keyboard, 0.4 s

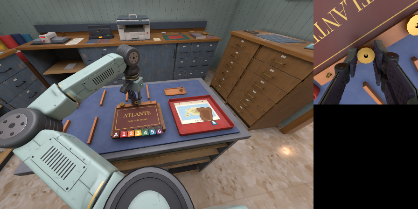R -112 399 424, 0 100 0, -91 0 42, 24. Base. Camera 1350, 0 71 71, 100 0 0

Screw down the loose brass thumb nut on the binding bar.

> f1 z10
